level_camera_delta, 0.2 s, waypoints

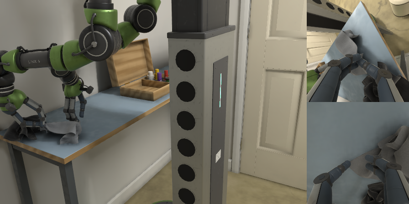R -314 406 1028, 0 100 -1, -30 -1 -95, 34, tips 0 -26 146, 12 25 146, -12 25 147. L -406 373 901, 61 77 19, -74 64 -22, 0, tips 0 7 145, 12 -1 145, -12 -5 147. Base. Camera 443, -1 33 94, 100 4 0

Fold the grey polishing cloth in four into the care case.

R490507503500478500501t500500500i500501500m500500500 L500500500t500479489i500512493m500518491 B500500500
